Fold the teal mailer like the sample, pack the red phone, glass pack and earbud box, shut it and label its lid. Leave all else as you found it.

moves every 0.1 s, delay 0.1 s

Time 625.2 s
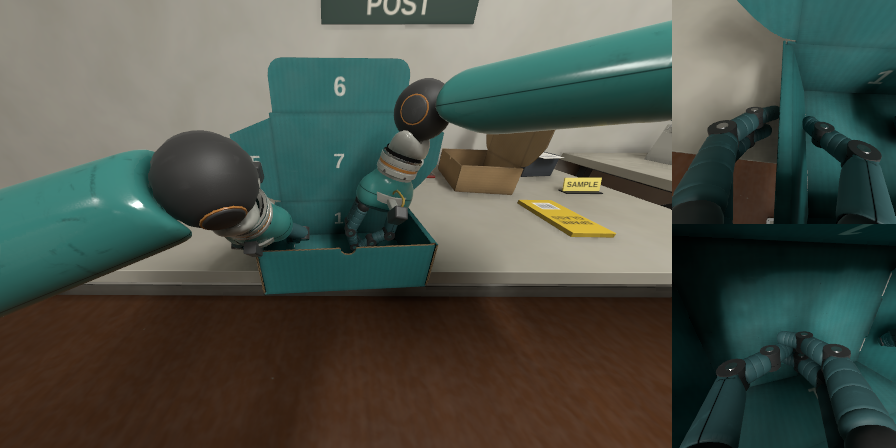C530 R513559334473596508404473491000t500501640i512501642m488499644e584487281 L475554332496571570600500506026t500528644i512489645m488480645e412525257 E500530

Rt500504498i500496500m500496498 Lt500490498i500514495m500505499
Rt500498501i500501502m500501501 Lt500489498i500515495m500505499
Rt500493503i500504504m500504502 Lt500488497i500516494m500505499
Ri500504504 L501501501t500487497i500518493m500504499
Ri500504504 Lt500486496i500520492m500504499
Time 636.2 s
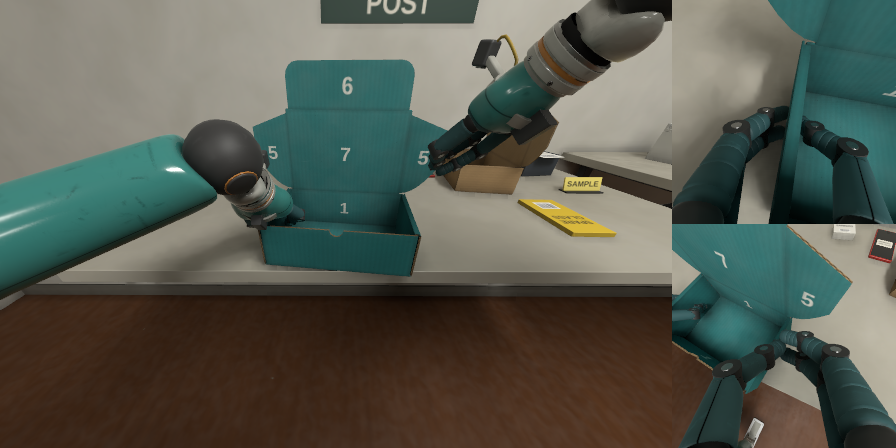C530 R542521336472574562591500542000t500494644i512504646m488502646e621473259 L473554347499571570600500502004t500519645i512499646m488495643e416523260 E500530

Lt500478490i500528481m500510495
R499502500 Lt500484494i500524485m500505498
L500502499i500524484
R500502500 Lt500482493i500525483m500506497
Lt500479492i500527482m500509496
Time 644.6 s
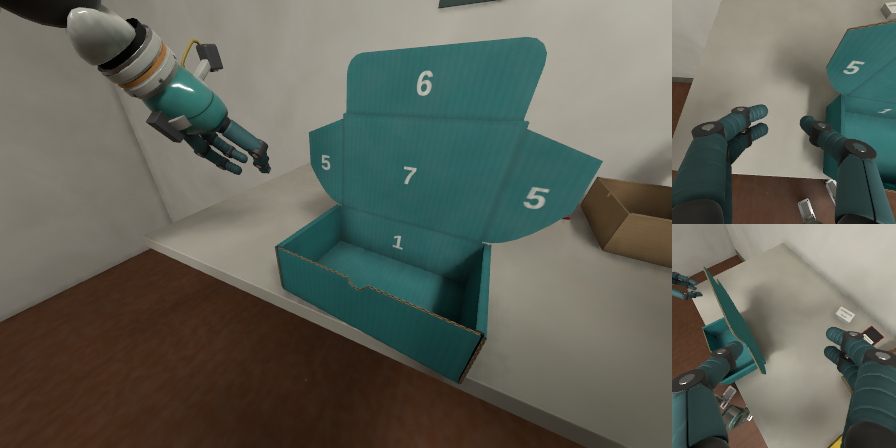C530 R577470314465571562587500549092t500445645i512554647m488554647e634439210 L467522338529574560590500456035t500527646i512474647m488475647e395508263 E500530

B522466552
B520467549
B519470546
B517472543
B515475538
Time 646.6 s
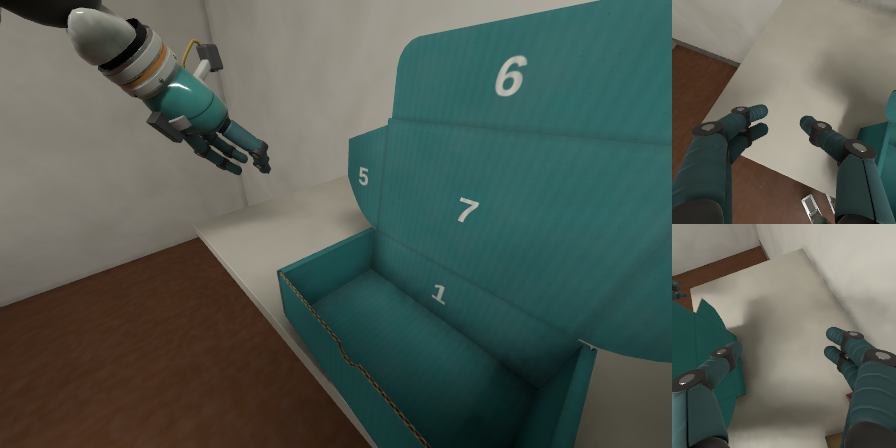C530 R585476314473575560593504537092t500445645i512554647m488554647e636439213 L467522338529574560590500456035t500527646i512474647m488475647e396508261 E500530

R542530504488519501500
R544530503488520501500
R545529503488521502500
R545528502488520501500
R545528503488520501500
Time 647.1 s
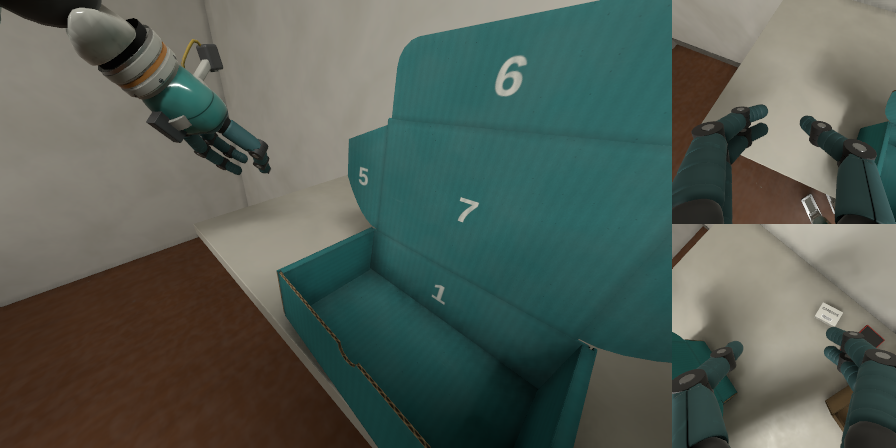C530 R610492316490587548599512499092t500445645i512554647m488554647e637441215 L467522338529574560590500456035t500527646i512474647m488475647e396508261 E500530

R545528503488520501500
R545529503488520501500
R544529503489520501500
R544531503488520501500
R541533503488520501500
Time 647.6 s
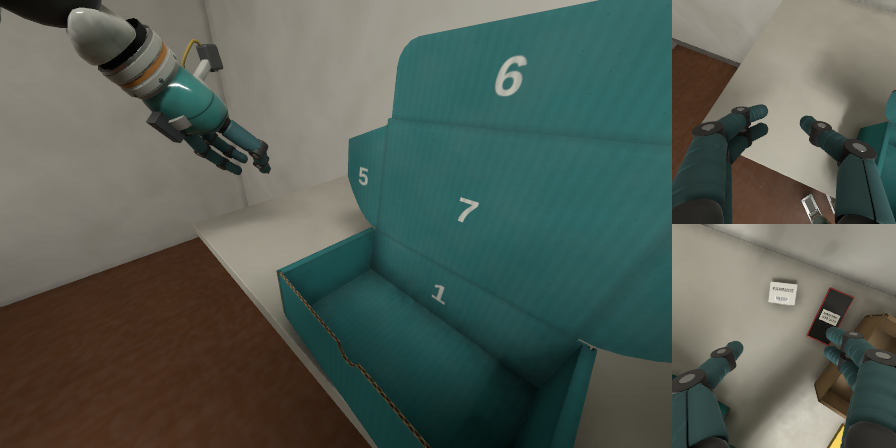C530 R634508316502596529591510460092t500445645i512554647m488554647e637449224 L467522338529574560590500456035t500527646i512474647m488475647e396508261 E500530

R537535504489519500500e494519528
R534537503489518500500
R531535503490517501500
R523529502492514500500
R515518501495509500500
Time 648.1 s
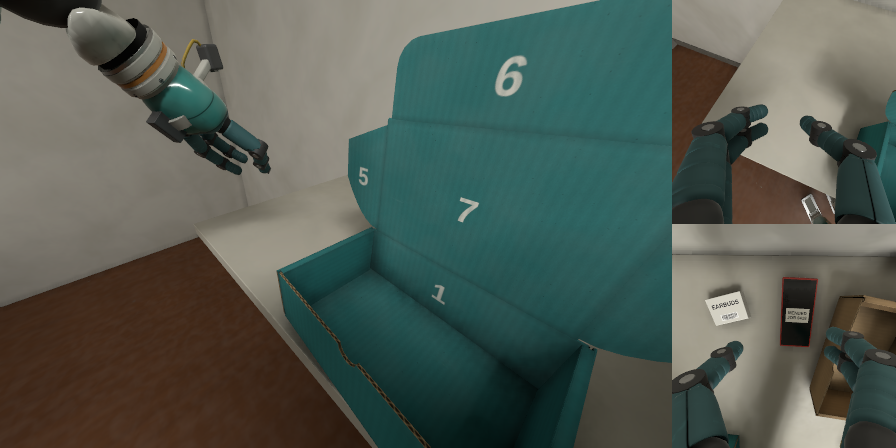C530 R653528317505600506572501431092t500445645i512554647m488554647e634461239 L467522338529574560590500456035t500527646i512474647m488475647e396508261 E500530

R508508500
R503502500499501499500
hold
hold
R500510498
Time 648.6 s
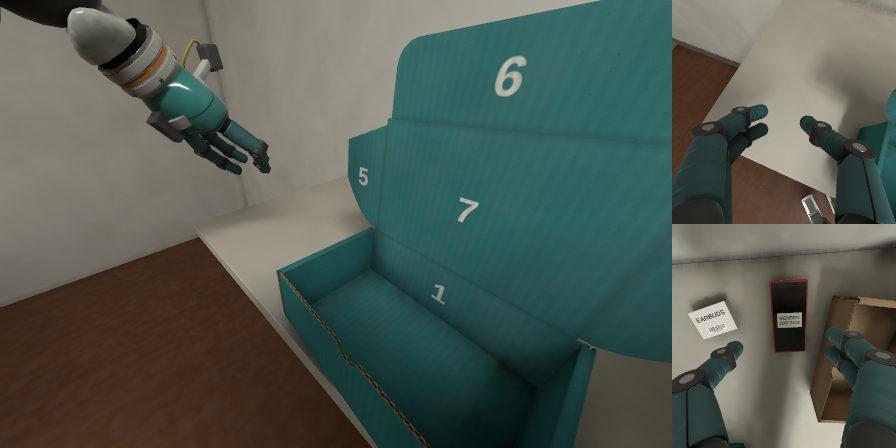C530 R656531317506600502568497427092t500445645i512554647m488554647e631465245 L467522338529574560590500456035t500527646i512474647m488475647e396508261 E500530

R502522496501501500500
R503534494
R503541494500501500500
R502541496
R501535498
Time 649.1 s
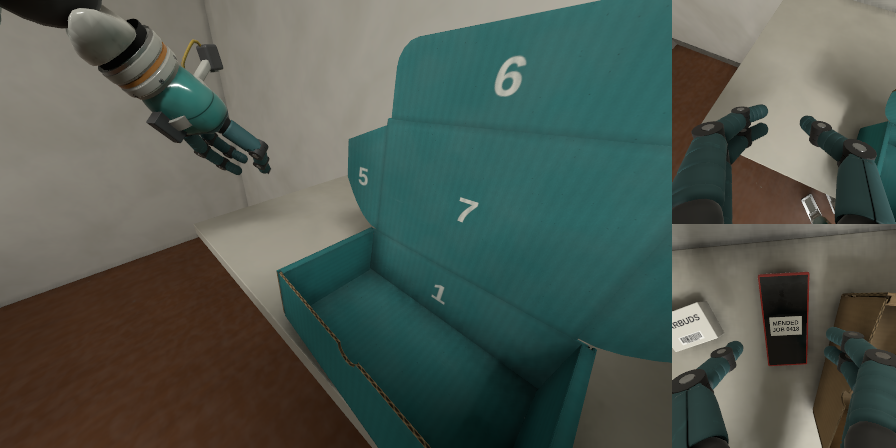C530 R657547315506600502567498426092t500445645i512554647m488554647e632470244 L467522338529574560590500456035t500527646i512474647m488475647e396508261 E500530

R500527500
R500521500
R500513500
R500508500
hold
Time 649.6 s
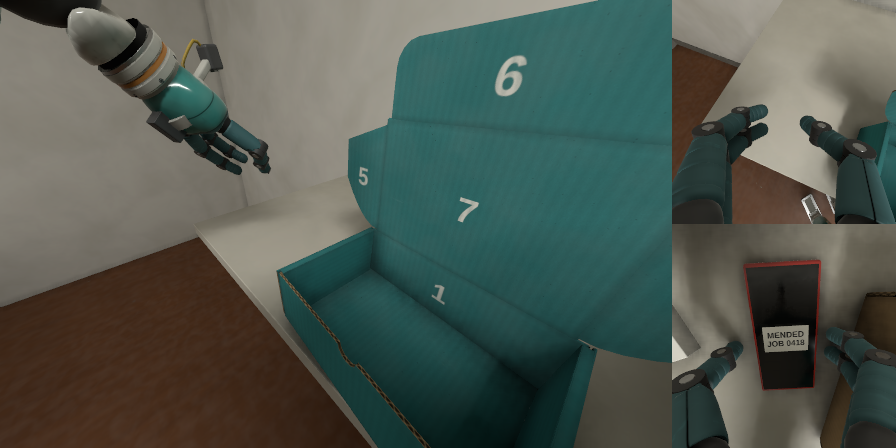C530 R657559315506600502567498426092t500445645i512554647m488554647e630478246 L467522338529574560590500456035t500527646i512474647m488475647e396508261 E500530

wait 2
R500500500t500507501i500495500m500495500
R500499500
Rm500495500
R501499500t500503500i500495500m500495500
Ri500495500m500495500
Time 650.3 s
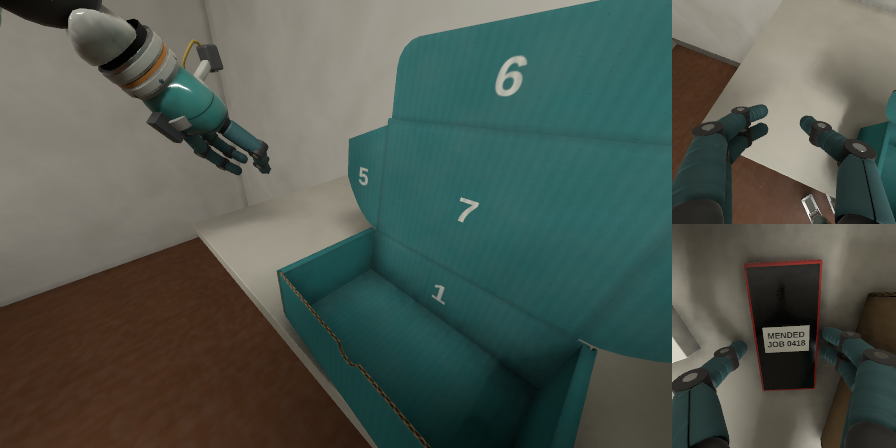C530 R657559315506600503567498426083t500450646i512550647m488550647e630478246 L467522338529574560590500456035t500527646i512474647m488475647e396508261 E500530

R500500500i500495500m500495500
R500501500t500502500i500495500m500495500
R500502500t500503500i500495500m500495500
R500502500t500504500i500495500m500495500
Rt500504500i500495500m500495500
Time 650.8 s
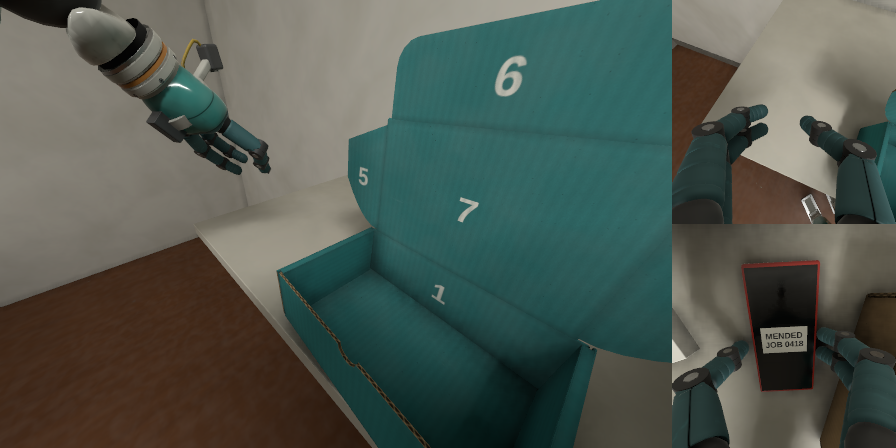C530 R658559315506600503567498426075t500452646i512543647m488544646e630478246 L467522338529574560590500456035t500527646i512474647m488475647e396508261 E500530

Rt500505500i500495500m500495500
Ri500499500m500495500
Rt500499500m500495500
Rt500503500i500497500m500498500
Rt500511499i500492499m500493499
Rt500518498i500487498m500488498
Rt500520498i500486498m500486498
Rt500520498i500485498m500485499
Rt500520498 L499500499
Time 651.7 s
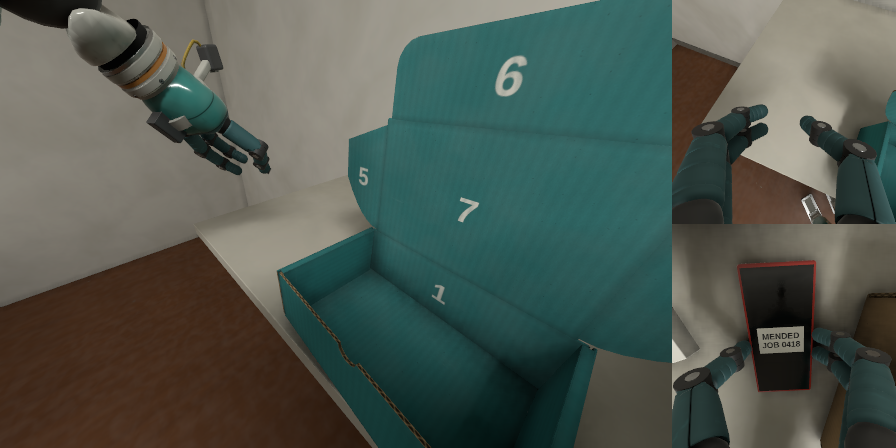C530 R658559315506600503567498426067t500455645i512539646m488539646e630478246 L467522338529574560590500456035t500527646i512474647m488475647e396508261 E500530

Rm500485498 L492500495
R500500500 L482501490
R500497500 L468502482
R500492500 L456503474
R500482500e503487497 L450502471
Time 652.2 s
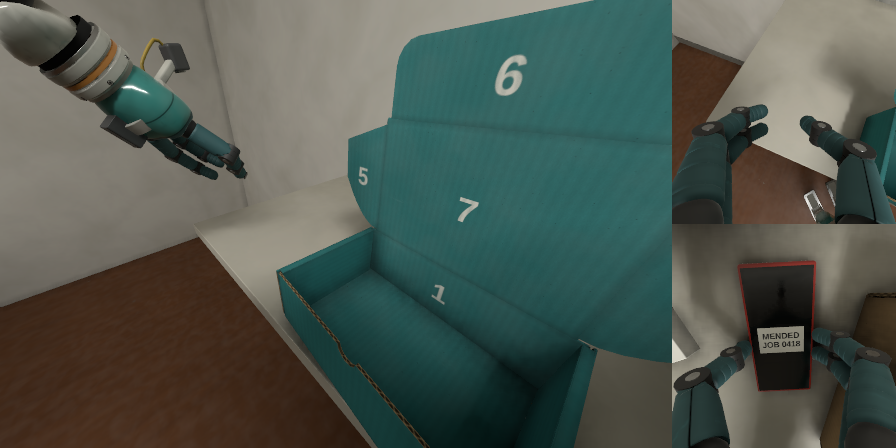C530 R657558314506600502567498426066t500455645i512538646m488539646e630478246 L457523332529574560590500457035t500527646i512474647m488475647e389508255 E500530

R499475499t500520497i500486498m500484498e504483496 L450502470
R497472500500497500500t500519497i500484498m500485498e505483494 L451503471
R493471499500493500500 L453504472
R485477499500486500500 L463504478
R479483500500479500500 L476501486
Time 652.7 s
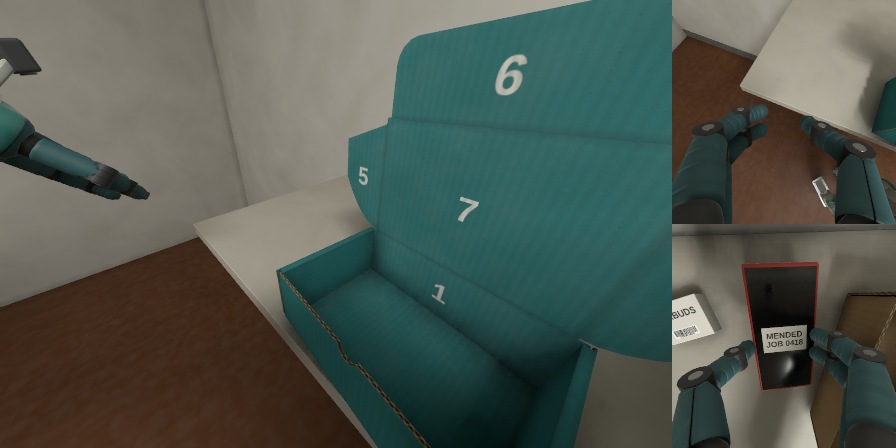C530 R655545314506600503572498431060t500460645i512537647m488536647e632470243 L430524317529574560590500456035t500527646i512474647m488475647e370501228 E500530

R476490500500475500500 L488501494
R474492500500474501500
R474492499499474501500
R474492499500474500500
R474491500500474500500
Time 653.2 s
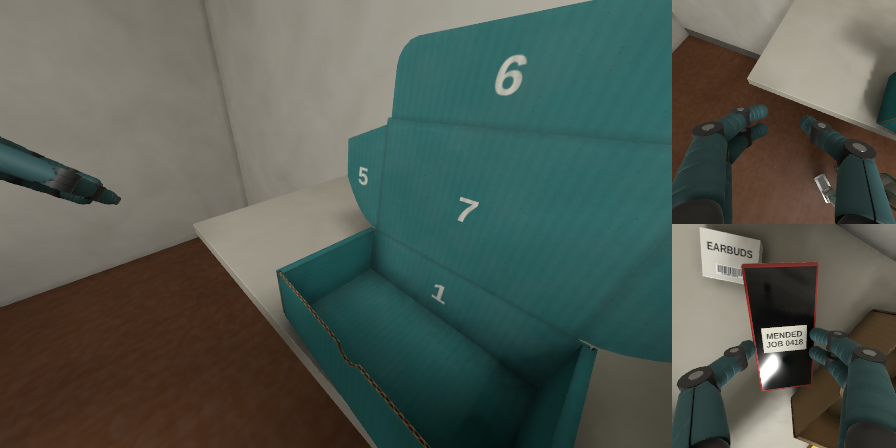C530 R641539314504600505596498472060t500460645i512536647m488536647e634465238 L426524315529574560590500456035t500527646i512474647m488475647e366499221 E500530

R474492500500474500500
R473492500500474500500
R473492499500474500500
R473491499500474500500e499494501
R474492499499474500500e499495501
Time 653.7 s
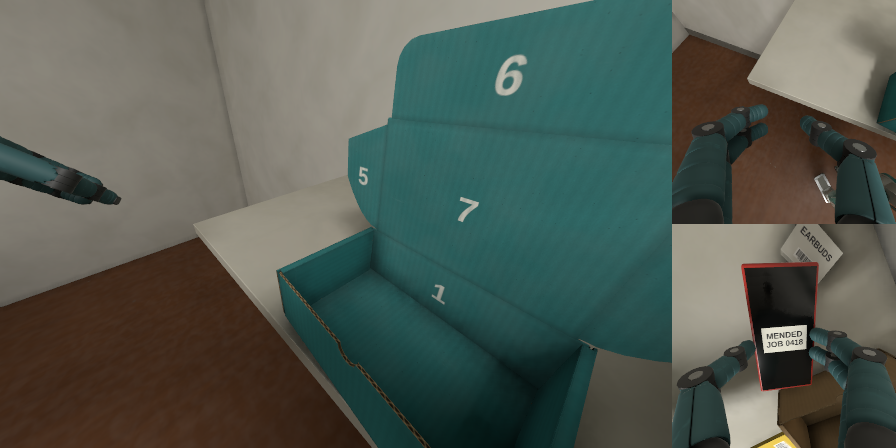C530 R627535314501600507598497521060t500460645i512536647m488536647e635463237 L426524315529574560590500456035t500527646i512474647m488475647e367499221 E500530

R474491500499474501500e498497504
R474494499499474501500
R474490500501474500500
R473492499500474500500 L500501499
R473492499500474500500
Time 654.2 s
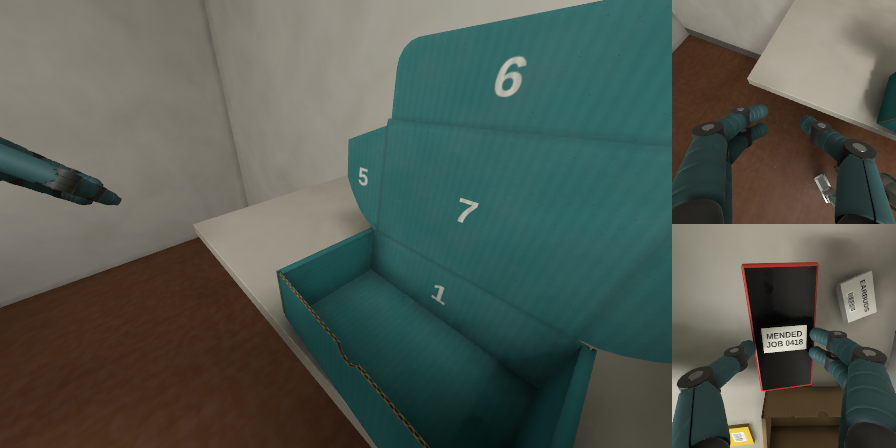C530 R613531314498600506576498565060t500460645i512536647m488536647e634462238 L426524315529574560590500456035t500527646i512474647m488475647e367499221 E500530

R474492500500474500500
R474492500500474500500
R474491500500475501500
R474492499499475501500
R476492499500476500500
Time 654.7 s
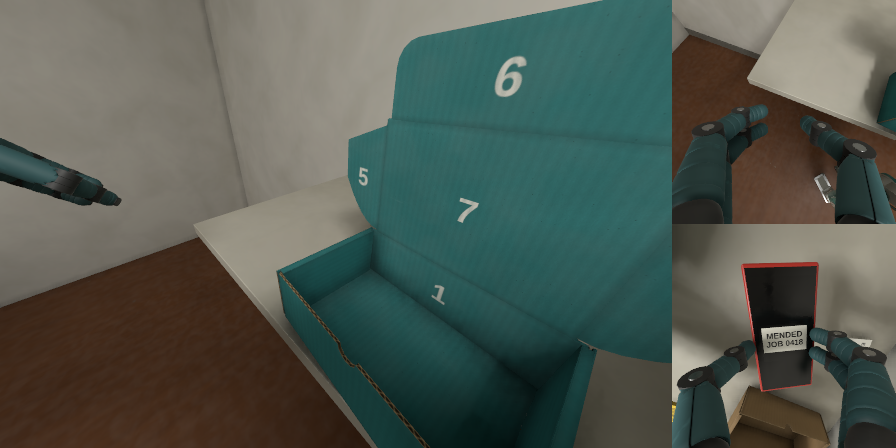C530 R598526314495600504536498593060t500460645i512536647m488536647e632462242 L426524315529574560590500456035t500527646i512474647m488475647e367499221 E500530

R481494500500482500500
R488496500500488500500
R494498500500494500500
R498499500
hold
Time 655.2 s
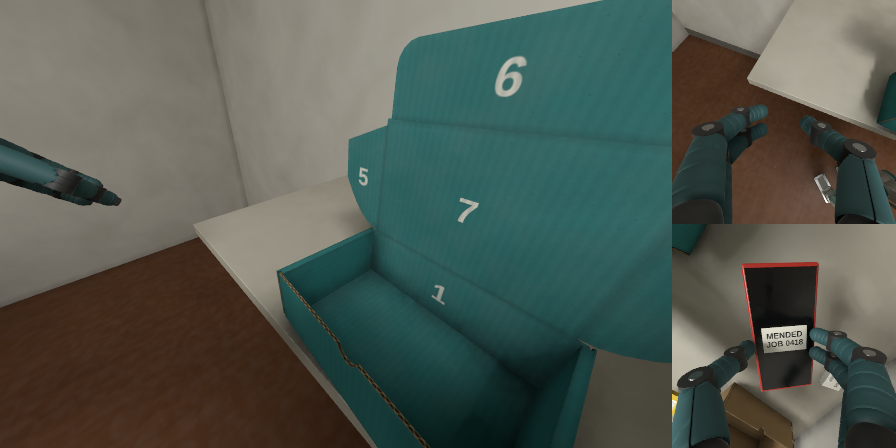C530 R591524314494600503511498599060t500460645i512536647m488536647e630463246 L426524315529574560590500456035t500527646i512474647m488475647e367499221 E500530

hold
B499501497
B498504490
B496508478
B494513466
B493517456
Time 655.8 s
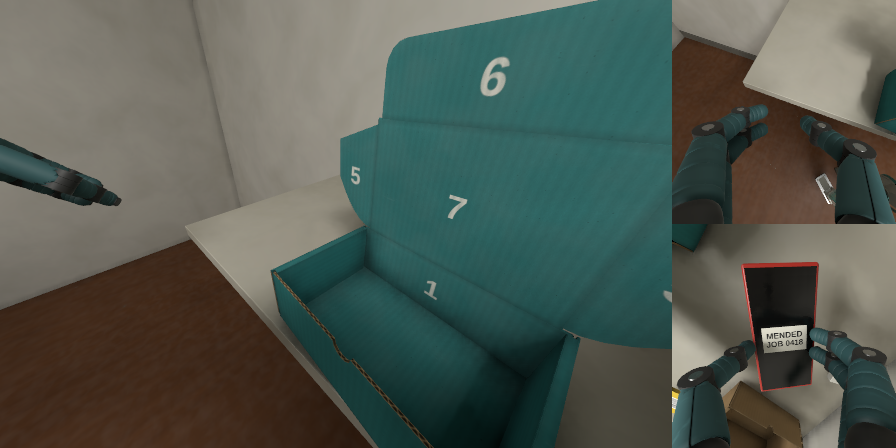C530 R591524314494600503512498599060t500460645i512536647m488536647e630463248 L426524315529575560590500456035t500527646i512474647m488475647e367499219 E500530

B491521447
L499500500 B490524439
B489526432
B489527427
B488529424
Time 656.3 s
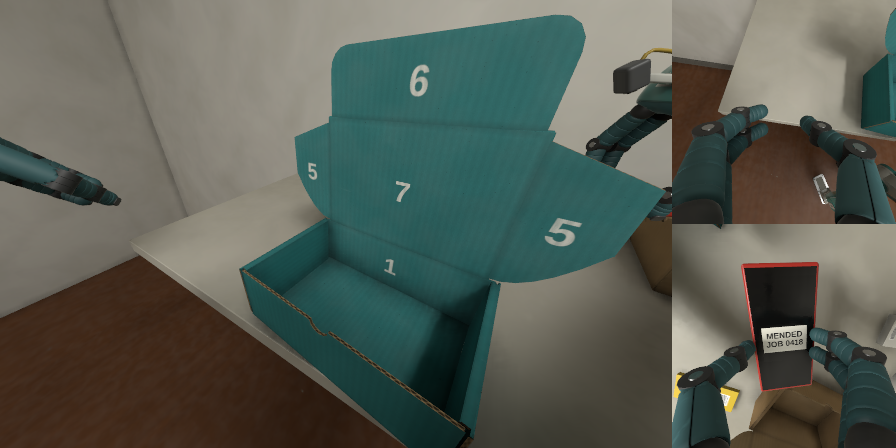C530 R591524314494600503512498599060t500460645i512536647m488536647e630463251 L426524315529574560590500456035t500527646i512474647m488475647e367499218 E500530

B488530423
B488529423
Rt500518497i500483496m500484497 B489528425
B489527429
B490525435
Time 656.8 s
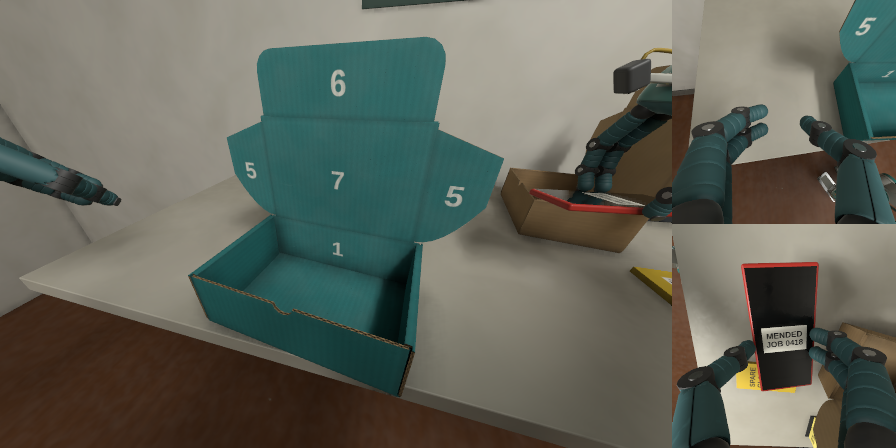C530 R591524314494600503512498599060t500460645i512536647m488536647e631463250 L426524315529574560590500456035t500527646i512474647m488475647e368499218 E500530

B491522442
B492519451
B493515460
B495511471
B497506482
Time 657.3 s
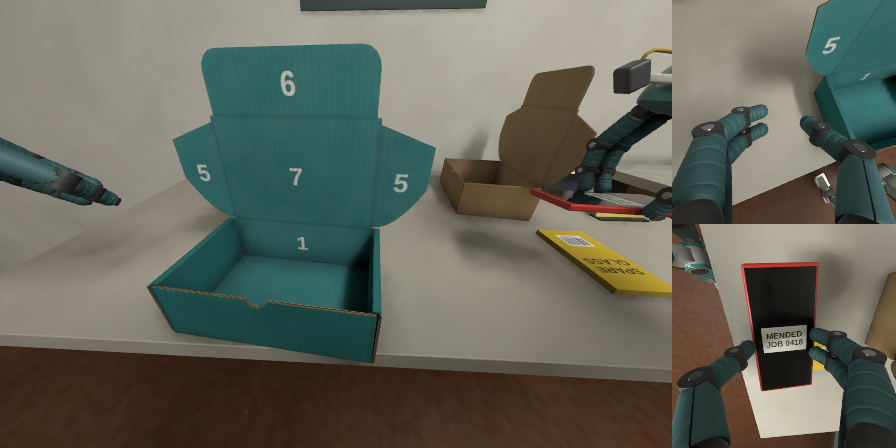C530 R591524314494600503512498599060t500459645i512536647m488536647e631463248 L426524315529574560590500456035t500527646i512474647m488475647e367499220 E500530

hold
hold
hold
hold
hold
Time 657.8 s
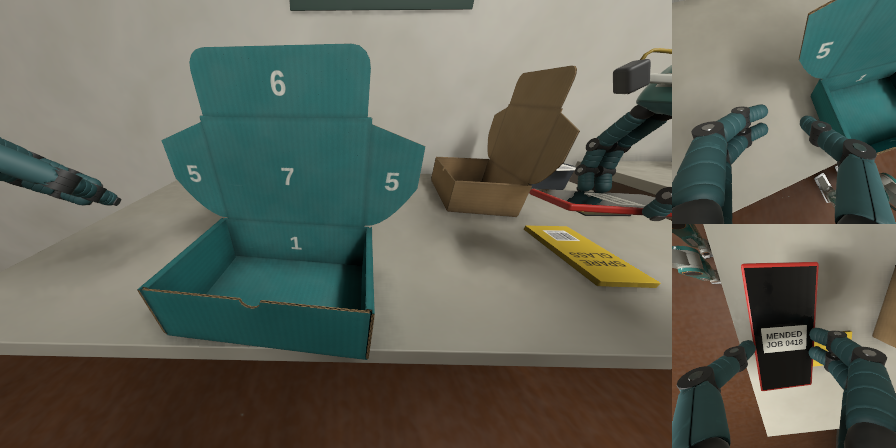C530 R591524314494600503512498599060t500459645i512536647m488536647e630463246 L426524315529574560590500456035t500527646i512474647m488475647e366499221 E500530

R493500494
R485500488
R473500479
R463501471
R458501467500501500500
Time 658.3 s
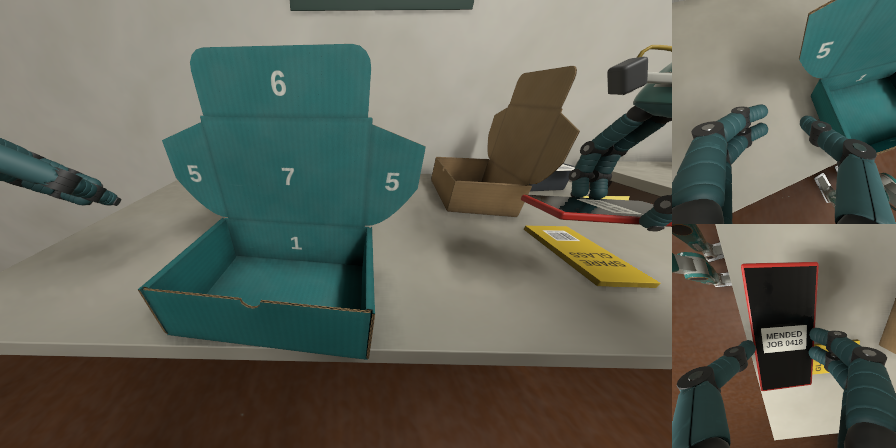C530 R582525307494600503512498599060t500459645i512536647m488536647e631463245 L426524315529574560590500456035t500527646i512474647m488475647e367499221 E500530

R457501466
R457501467
R456502469499500500500
R454501477
R451501488e474511534
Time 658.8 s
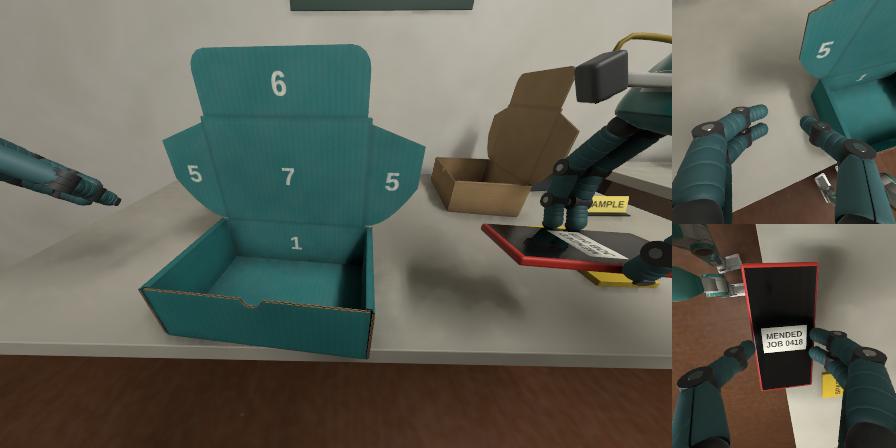C530 R558525290495600503512498599060t500459645i512536647m488536647e628466250 L426524315529574560590500456035t500527646i512474647m488475647e367499221 E500530

R448501500e465512540
R446500509e457512542
R445500513e453511539
R444500514500501501500e450509534
R445501513e449507529
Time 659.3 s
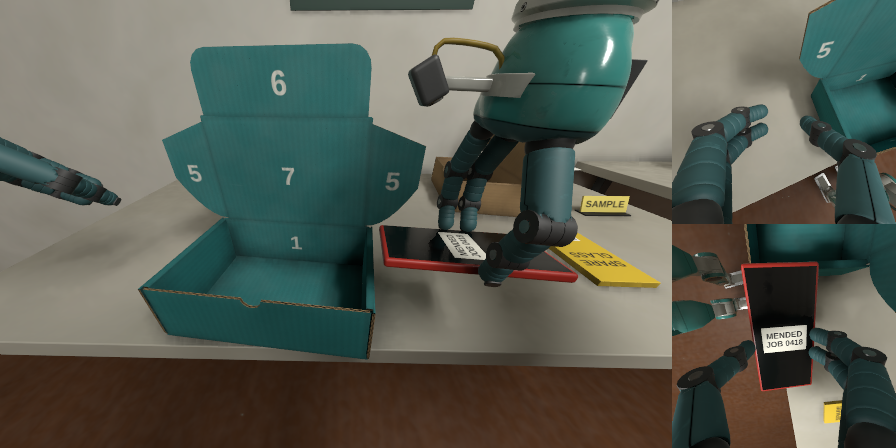C530 R529526292495600503513498599060t500459645i512536647m488536647e608472271 L426524315529575560590500456035t500527646i512474647m488475647e367499221 E500530

R445501513e448504525
R446501513
R446500513
R446500513
R449500512
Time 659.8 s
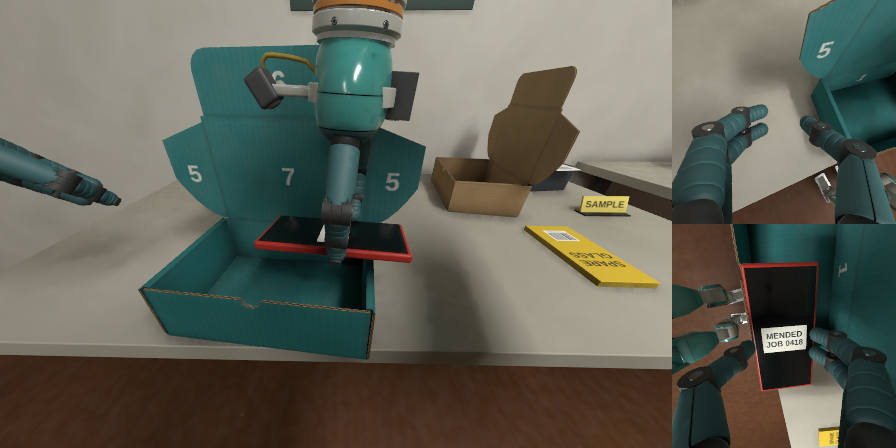C530 R499527300495600502513498599060t500459645i512536647m488536647e579475284 L426524315529575560590500457035t500527646i512474647m488475647e367499221 E500530

R461500509
R475500506
R489500503
R497499501
hold
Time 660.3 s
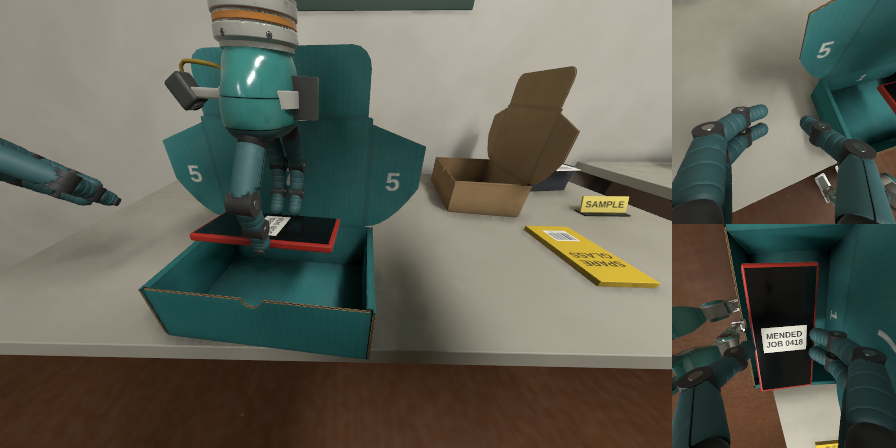C530 R484527303494600503513498599060t500459645i512536647m488536647e561475287 L426524315529574560590500456035t500527646i512474647m488475647e367499221 E500530

hold
hold
R501508504
R502517508
R502527508
R501533506
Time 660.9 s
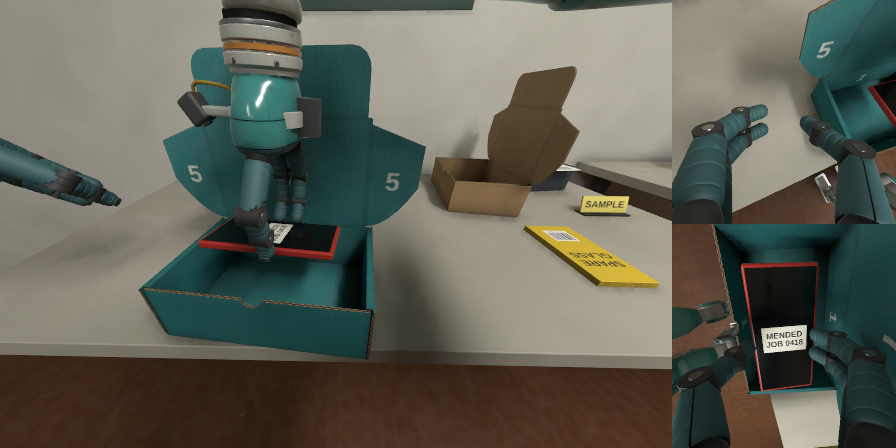C530 R485532306494600503513498599060t500459645i512536647m488536647e561476287 L426524315529574560590500456035t500527646i512474647m488475647e367499221 E500530

R501536503e499516497
R501535501
R500534500
R500531500
R500523500
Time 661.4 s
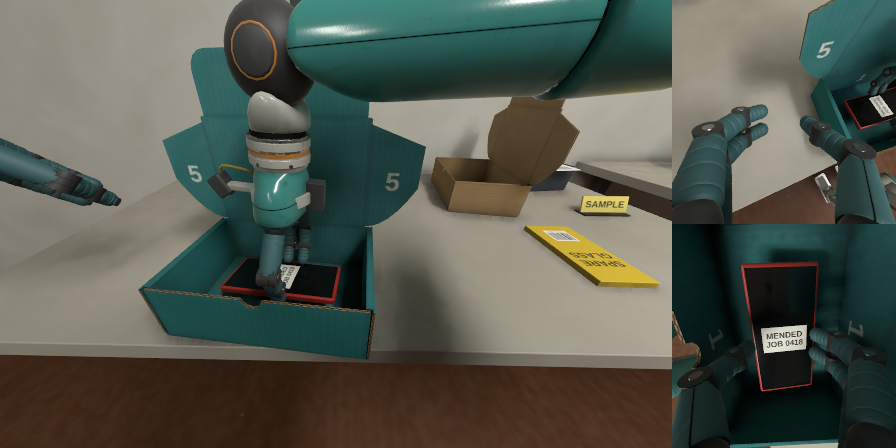C530 R485551307494600503513498599060t500459645i512536647m488536647e560486285 L426524315529574560590500456035t500527646i512474647m488475647e367499221 E500530

R500515500
R500510499
R501509499
R501509499
hold
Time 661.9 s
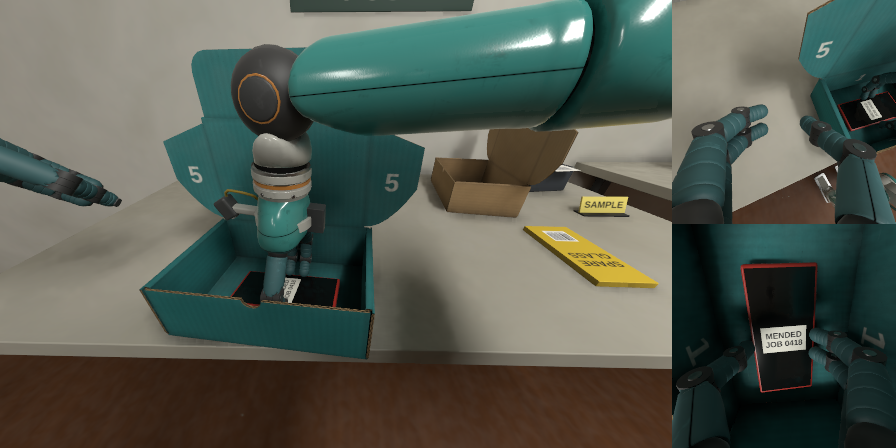C530 R485557307494600505513496599060t500459645i512536647m488536646e560490284 L426525315529574560590500456035t500527646i512474647m488475647e367499221 E500530

Ri500485497m500485498
hold
R501508500t500515498i500489498m500489499
R501507500t500505500i500496500m500496500
R501505500t500499500i500501500m500501500
R501503500t500498500i500502500m500502500
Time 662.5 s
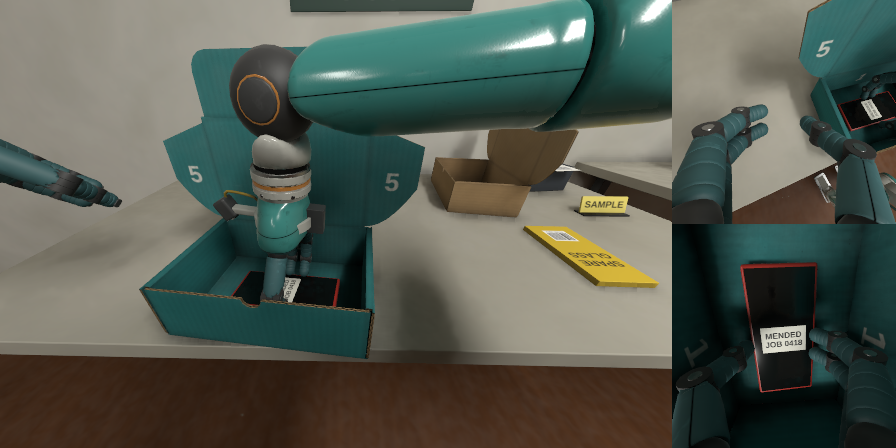C530 R485557307494600505513495599061t500458645i512536646m488536645e560490284 L426525315529575560590500456035t500527646i512474647m488475647e367499221 E500530

R501502500t500497500i500504501m500504501
R501500500t500496500i500506501m500505501
R501499500t500491500i500516500m500516501
Rt500494500i500517500m500517501
R500499500i500510499m500512500
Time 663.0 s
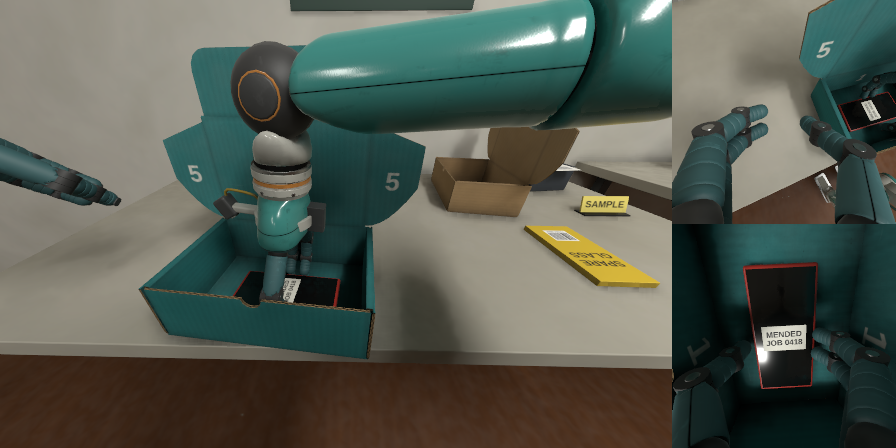C530 R485556307494600504513497599072t500453645i512542647m488541646e560490284 L426524315529574560590500456035t500527646i512474647m488475647e367499221 E500530

R500497500i500502500m500503500
R500494500m500498500
R500484500
R500473499i500499500
R500460499e502476506
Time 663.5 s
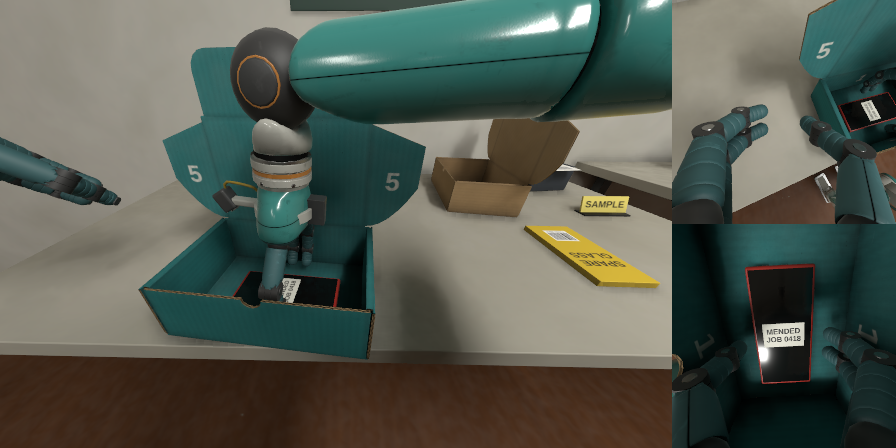C530 R485553307494600503513498599084t500449645i512551647m488551646e560488284 L426524315529574560590500456035t500527646i512474647m488475647e367499221 E500530

R500453498
R499454494
R498463490
R499478493
hold
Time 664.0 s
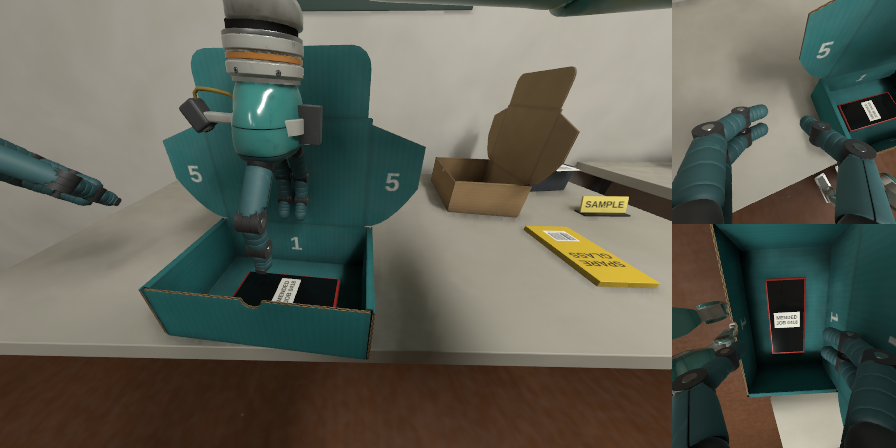C530 R484530304494600503513498599084t500449645i512550647m488550647e561476287 L426524315529574560590500456035t500527646i512474647m488475647e367499221 E500530

hold
hold
R508500497500497500500t500495500i500505500m500504500
R518498492500494499500t500488500i500512500m500512500
R531496486500490499500
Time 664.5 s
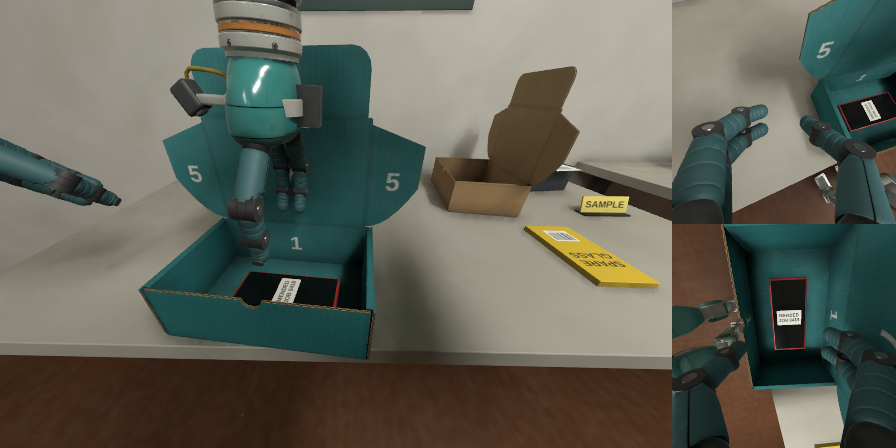C530 R486528303494600503512498599085t500448645i512551647m488551647e563475287 L426524315529574560590500456035t500527646i512474647m488475647e367499221 E500530

R542495482500486500500t500492500m500508500
R549495480500484500500
R550494478500483499500e550493488
R550494478500483499500
R550494478500483499500
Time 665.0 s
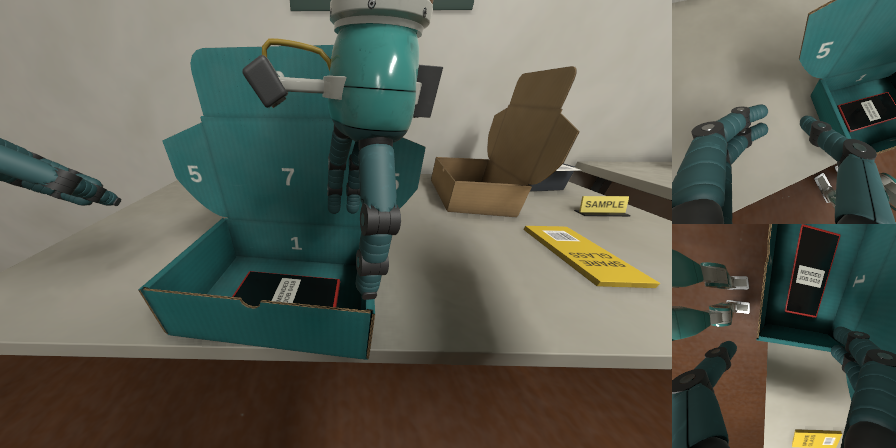C530 R508526293494600503486497599108t500437646i512562647m488562647e585474283 L426524315529574560590500456035t500527646i512474647m488475647e367499221 E500530

R550494479500483499500
R550494481500483499500
R550497489499483499500
R549499500500483498500
R547502514500483498500
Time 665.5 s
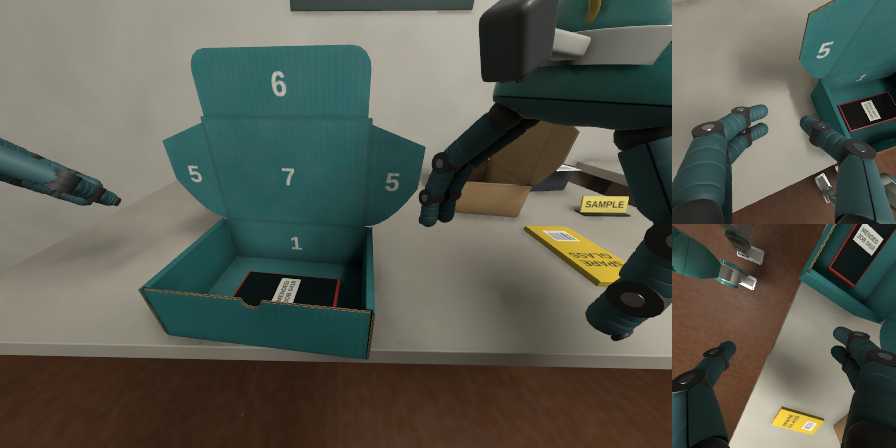C530 R535523283494600502455496589108t500437646i512562647m488562647e612470268 L426524315529574560590500456035t500527646i512474647m488475647e367499221 E500530

R545504525500483499500
R545505531500483499500
R545506532500483499500
R545506532501483499500
R545505532501483499500
